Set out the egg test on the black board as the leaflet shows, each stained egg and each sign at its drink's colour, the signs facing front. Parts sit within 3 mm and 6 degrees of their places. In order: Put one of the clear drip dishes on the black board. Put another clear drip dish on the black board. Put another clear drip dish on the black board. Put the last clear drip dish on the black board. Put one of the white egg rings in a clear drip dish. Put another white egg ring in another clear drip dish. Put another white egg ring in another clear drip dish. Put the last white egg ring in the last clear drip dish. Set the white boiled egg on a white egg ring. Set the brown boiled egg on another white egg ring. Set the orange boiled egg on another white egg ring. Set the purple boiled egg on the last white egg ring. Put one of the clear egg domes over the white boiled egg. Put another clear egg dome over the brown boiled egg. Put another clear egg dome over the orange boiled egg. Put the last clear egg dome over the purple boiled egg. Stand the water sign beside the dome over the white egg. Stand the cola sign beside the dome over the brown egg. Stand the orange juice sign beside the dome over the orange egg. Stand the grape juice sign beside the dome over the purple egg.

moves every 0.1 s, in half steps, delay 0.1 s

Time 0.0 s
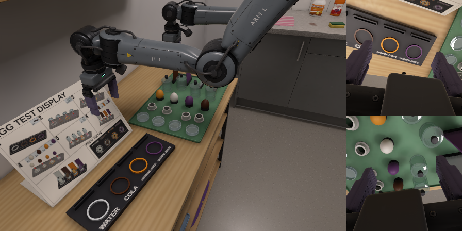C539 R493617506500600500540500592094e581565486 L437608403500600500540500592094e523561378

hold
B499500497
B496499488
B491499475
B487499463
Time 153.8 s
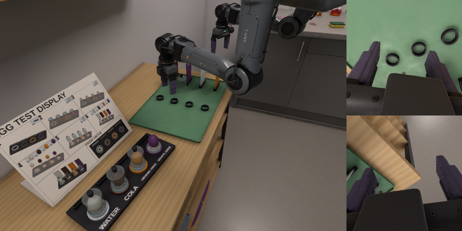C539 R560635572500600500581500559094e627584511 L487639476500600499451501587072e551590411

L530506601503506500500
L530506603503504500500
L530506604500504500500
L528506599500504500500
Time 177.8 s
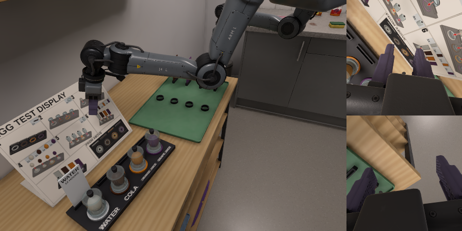C539 R560635572500600500581500559094e627584511 L421620414472596499480495598032e525586415

L523506608493552502500
L526506608493552502500
L530506604493554502500
L531506602493554502500
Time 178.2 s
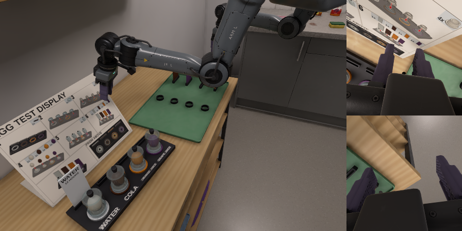C539 R560635572500600500581500559094e627584511 L426621435472596504516501599032e529587420

L534506602493552502500
L537506602493554502500
L540506602493554502500
L542508602493552502500
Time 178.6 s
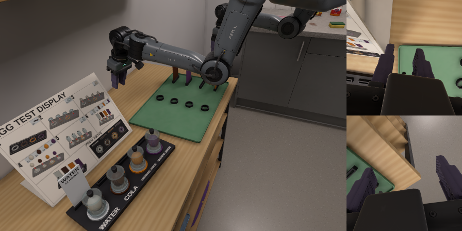C539 R560635572500600500581500559094e627584511 L434622461474596509558508581032e531587424

L544506600494552503500
L547504600494554503500
L552506603494554503500
L557508604494554503500
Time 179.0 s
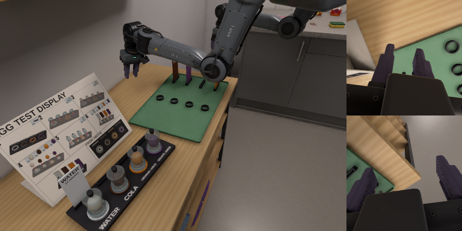C539 R560635572500600500581500559094e627584511 L444624483477596514585513550032e532587428

L561506605496552504500
L564506605496552504500
L568508603492550500500
L571508600488546495500
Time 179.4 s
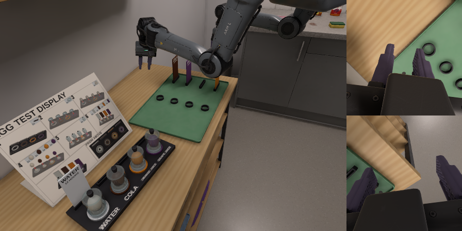C539 R560635572500600500581500559094e627584511 L458625506480596519598518512032e531586433

L573506597484544491500
L577506593480540487500
L577506587478532485500
L576506580480526487500
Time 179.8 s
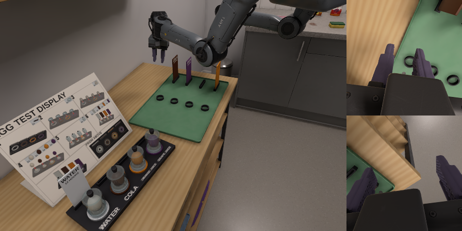C539 R560635572500600500581500559094e627584511 L474627528492599511597511477032e528580448

L564504567487520491500
L550504552491514495500
L534504534496508499500
L519500520500504500500
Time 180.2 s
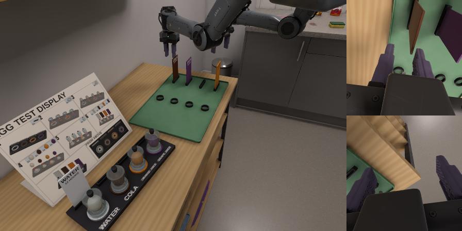C539 R560635572500600500581500559094e627584511 L489628543500600500592500461032e527572462

L507500510501502499500
L502500504
hold
L500500500500500500500
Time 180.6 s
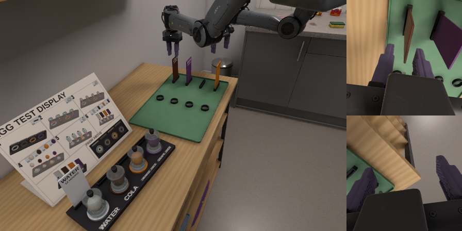C539 R560635572500600500581500559094e627584511 L491628545500600500591500459032e527571464

L501502499
L504510498
L507522495
L504542496
L503558497500498500500
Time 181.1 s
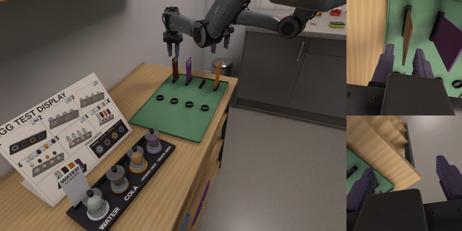C539 R560635572500600500581500559094e627584511 L492630545500600500591500459032e527571463

L501556499
L500546500
L499530501
L500516500500500500469
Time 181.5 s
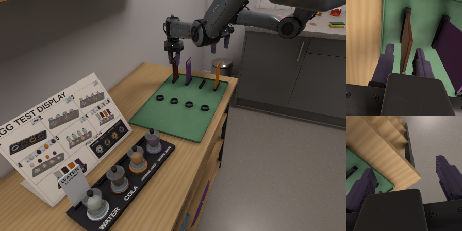C539 R560635572500600500581500559094e627584511 L493643545500600500591500460032e525571463

L500508500
L500506500
hold
hold
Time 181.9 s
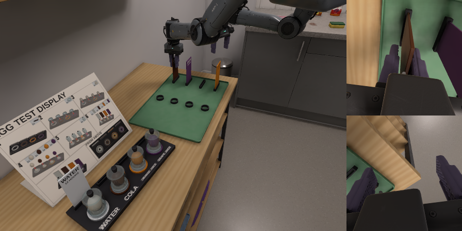C539 R560635572500600500581500559094e627584511 L492645545500600500591500460012e524570464

hold
L500488500
L500472500
L498458493
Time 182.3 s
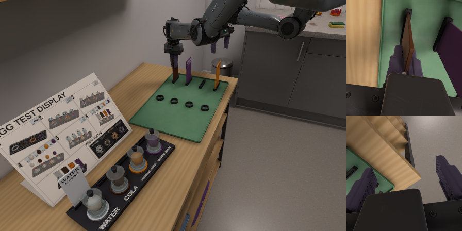C539 R560635572500600500581500559094e627584511 L492644545500600500591500460008e525570464

L493450478
L484454450
L473466423
L466478404
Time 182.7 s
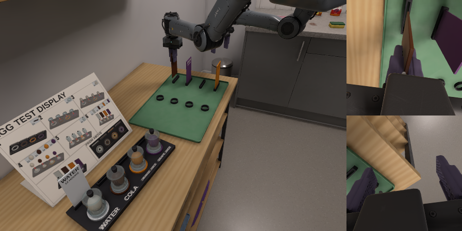C539 R560635572500600500581500559094e627584511 L491635541500600500591500460008e528575459

L465484397500500500500
L464490394500502500500
L464494394
L463496395500502500500
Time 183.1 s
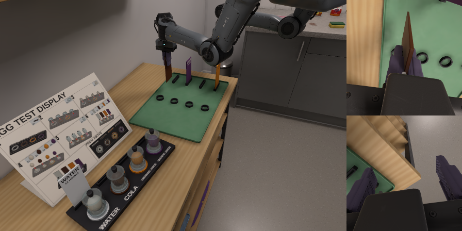C539 R560635572500600500581500559094e627584511 L483630517500600501591500459008e535583447

L463498395501504499500e530512479
L463498395
L465498397500502500500
L465498397500504500500
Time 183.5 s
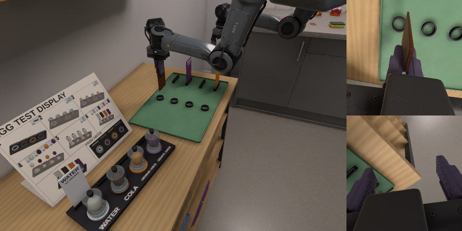C539 R560635572500600500581500559094e627584511 L475629494501600502590500457008e542586441

L465498397501504499500
L462498397
L465498397501502499500
L465498397501504499500
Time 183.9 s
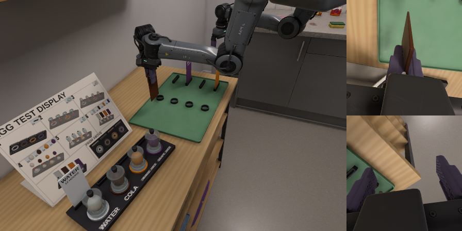C539 R560635572500600500581500559094e627584511 L467629474501600503589500455008e545587439

L463496398
L462496397500504500500
L463498395
L465498397500502500500
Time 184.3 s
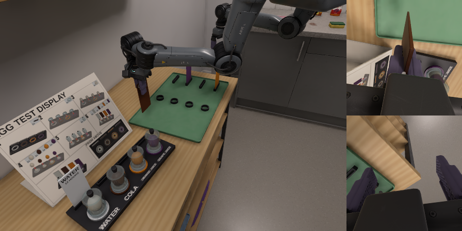C539 R560635572500600500581500559094e627584511 L458628449503600505588500453008e541586440

L465496397501504499500
L463496398
L463496398500502500500
L463496395500502500500
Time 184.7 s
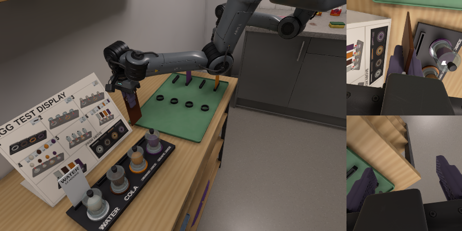C539 R560635572500600500581500559094e627584511 L450628426504600506587500451008e532585436

L463498395500504500500
L465498397
L466498395500502500500
L466502395503502500500
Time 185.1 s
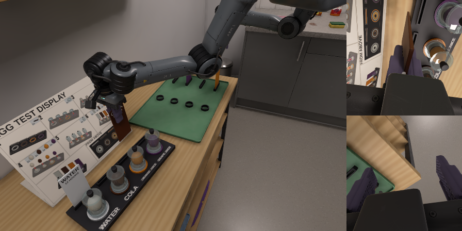C539 R560635572500600500581500559094e627584510 L442627403504600506586500449008e520583427

L463506395
L465510400
L468514405
L473524423
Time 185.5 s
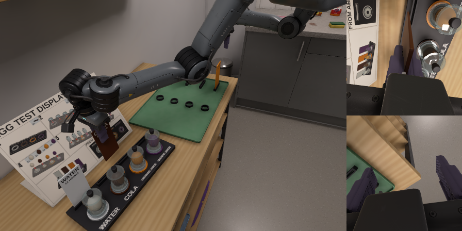C539 R560635572500600500581500559094e627584511 L434629380505600508585500448008e509579410

L479532443499500501500
L490530469
L497524492
L501514501
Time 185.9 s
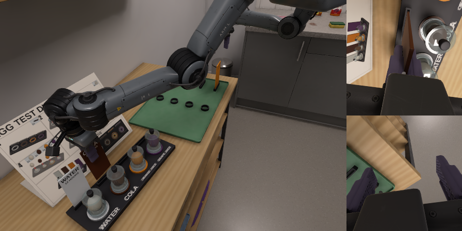C539 R560635572500600500581500559094e627584511 L429634367505600508585500448008e506574396

hold
L500500500
hold
hold
hold
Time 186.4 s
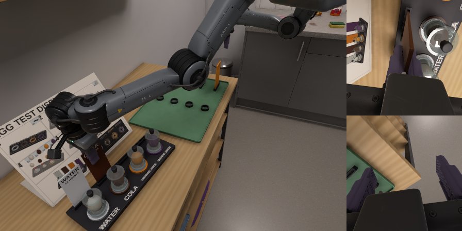C539 R560635572500600500581500559094e627584511 L429636367504600507585500448008e506574396

hold
L499500501
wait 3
L503504500
L506508503
